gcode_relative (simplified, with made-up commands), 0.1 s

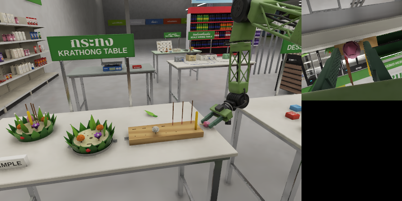R 677 47 17, 2 91 -40, -100 2 0, 47. Base. Camera 63 678 490, 83 -42 -36, -46 -89 -3

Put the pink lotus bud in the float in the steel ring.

G91 G1 X-0.1 Y1.2 Z-0.5
